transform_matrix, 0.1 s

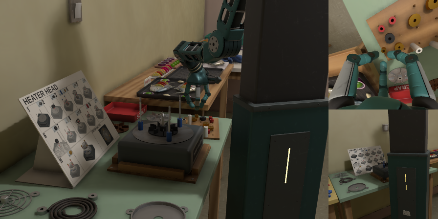R 464 17 62, 0 0 -100, -21 98 0, 23, tips 0 -20 152, 17 10 152, -17 10 152. Base. Camera -956 555 517, 92 -26 -30, -27 -96 1
matrix: -0.977 -0.213 -0.003 0.464 -0.213 0.977 -0.001 0.017 0.003 -0.001 -1.000 0.062; gripper: 0.023; thumb: 0.000 -0.020 0.152; index: 0.017 0.010 0.152; middle: -0.017 0.010 0.152
base: 0.000 0.000 0.000

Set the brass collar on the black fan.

matrix: -0.977 -0.215 -0.001 0.464 -0.215 0.977 0.000 0.017 0.001 0.001 -1.000 0.060; middle: -0.016 0.010 0.152
base: 0.000 0.000 -0.001
